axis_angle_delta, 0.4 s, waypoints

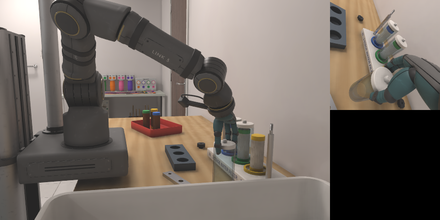R 422 -178 121, 0 0 -100, 77 64 0, 49, tips 13 8 105, 20 70 105, 5 70 105. Base. Camera 144 -812 328, 18 97 -16, 98 -19 0

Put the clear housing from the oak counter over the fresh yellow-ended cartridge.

position: 2.0 0.5 11.5; rotation: -0.04 -0.04 -1.00 3.7; gripper: 3.5; thumb: 0.1 2.2 -0.3; index: -0.1 -1.0 -0.1; middle: 0.0 -1.3 -0.3
base: 0.0 0.0 0.0
